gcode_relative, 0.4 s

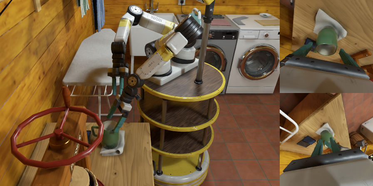R 94 477 221, -40 43 -81, -87 -45 20, 30. L -16 613 143, 19 46 -87, -92 40 0, 110. Camera -846 1279 986, 59 -61 -53, -72 -70 1

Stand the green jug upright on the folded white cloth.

T2 G91 G1 X-7.0 Y-15.6 Z38.9
